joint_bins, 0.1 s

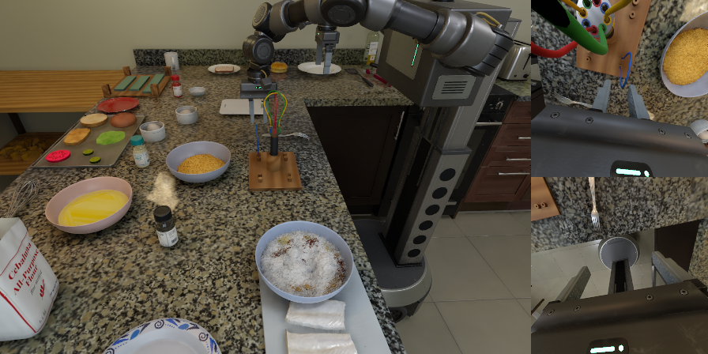R joints 131 15 -106 129 -61 27 -154, 375 -95 255, 0 0 -100, 0 -100 0, 110. L joints 111 0 -129 69 -65 32 -114, 620 112 148, 0 7 -100, 100 -3 0, 30. Torso joints 806. Camera 681 1016 559, -8 -81 -58, -100 9 1

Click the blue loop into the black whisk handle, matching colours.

128 128 128 128 128 128 128 255 128 128 128 128 128 127 128 69 128
